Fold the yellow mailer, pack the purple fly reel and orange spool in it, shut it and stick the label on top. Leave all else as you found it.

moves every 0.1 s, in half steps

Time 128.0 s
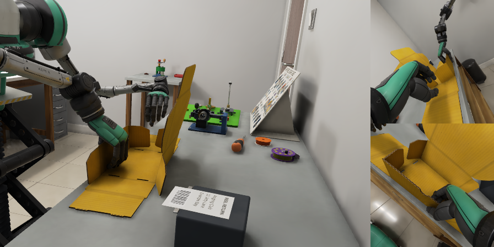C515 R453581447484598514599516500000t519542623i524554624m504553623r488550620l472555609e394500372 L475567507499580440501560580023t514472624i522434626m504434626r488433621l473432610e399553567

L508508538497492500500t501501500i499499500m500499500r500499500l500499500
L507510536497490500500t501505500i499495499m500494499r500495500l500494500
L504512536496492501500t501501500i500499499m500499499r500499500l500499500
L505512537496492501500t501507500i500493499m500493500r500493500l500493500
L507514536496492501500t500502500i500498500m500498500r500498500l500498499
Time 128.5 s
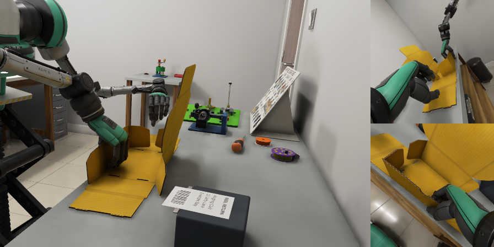C515 R453581447484598514599516500000t519542623i524554624m504553623r488550620l472555609e394500372 L476569517504578437495563577036t515478624i521428625m504427625r488427621l473425610e395553569

L504516533497492500500t500507500i500493500m500493500r500493500l500493499
L503518529497492500500t500503500i500498500m500498500r500498500l500498500
L504526515496496501500t500508500i500492500m500493500r500493500l500493500
L504534499493498501500t500508500i500492500m500493500r500493500
L503526495i500493500l500495500
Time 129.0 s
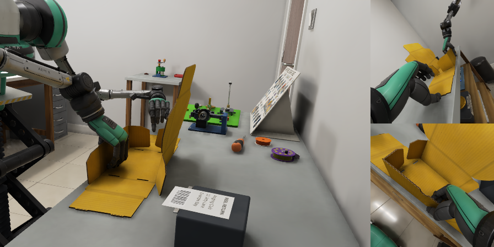C515 R453581447484598514599516500000t519542623i524554624m504553623r488550620l472555609e394500372 L476575521507574434492567574054t515487624i521418625m504419625r488418621l473417609e393554569

Ll500496500
hold
hold
R493516498
R493504498501500507500
R499494498502500514500 L502502499
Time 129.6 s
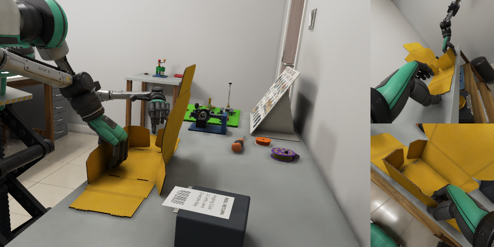C515 R453581447483598514599517500000t519542623i525555624m504554624r488551620l472555609e394500371 L477576522507575434492567574058t515490624i521417625m504417625r488417621l473414609e393554569

R503480497504500523500e513476510
R510468499505498527500
R510466499505498527500
R510468499505500527500
R510472499505500525500 L500500497m500499500r500499500
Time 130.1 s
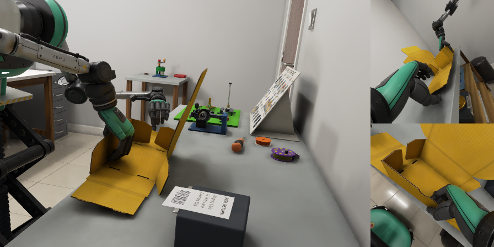C515 R454573446462591517592538501000t519542623i525555624m504554624r488551620l472555609e397495374 L477576521507575434492567574058t515490624i521417625m504417625r488417621l473414609e393554569

R506482500503500516500 L497500481
L494500465t500501500i500499500l500499500
R500500500501500502500 L492500457r500499500
R500504500 L492498457e494506492
R494514500499500490500 L495498470
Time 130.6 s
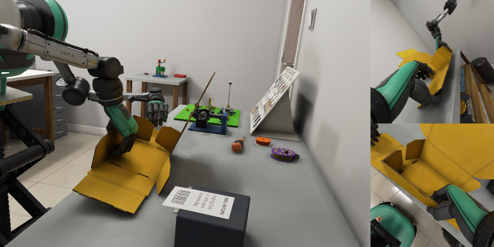C515 R455571446456588518590544502000t519542623i525555624m504554624r488551620l472555609e399494375 L476576513507575434492567574060t515491624i521416625m504416625r488415621l473413609e391556566

R490526501496500480500 L497496487
R487532503495500475500 L498496494
R487534503496500477500t502534481m500493496 L498494494
R487534503498500476500e489512491 L498494494
R488532502496500477500 L499496496
